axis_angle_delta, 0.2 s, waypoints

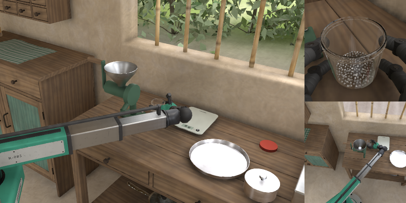R 441 -770 819, 90 28 -33, 30 -95 0, 66, tips 18 -42 147, 18 40 147, -18 40 147, -18 -42 147. Camera -946 -439 1629, 86 -18 -48, -20 -98 2

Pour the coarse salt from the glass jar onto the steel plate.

position: 0.0 0.0 0.0; rotation: -0.18 0.98 0.07 0.2; gripper: 4.9; thumb: 0.0 1.8 -0.3; index: 0.0 -2.8 -0.6; middle: 0.0 -2.8 -0.6; ring: 0.0 2.7 -0.5
